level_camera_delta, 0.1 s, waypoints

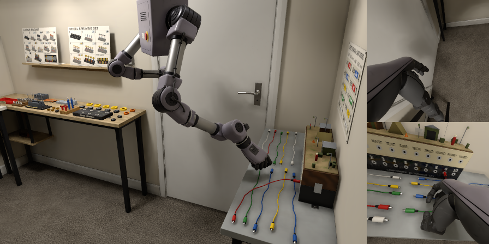R 327 610 1034, 20 91 36, 75 10 -66, 10, tips 16 28 108, 22 64 110, 5 43 75, -11 40 66, -27 37 60. L -120 510 1643, -47 87 -14, -82 -49 -29, 96, tips 15 12 123, 26 -105 124, 5 -106 125, -16 -106 122, -40 -102 103. Base. Camera 646, -1 35 94, 100 3 0

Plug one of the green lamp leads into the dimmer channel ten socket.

R504507507500500500501t500500500i500500500m500500499r500500500l500500500 L501500500500501498500t500500500 B500500500
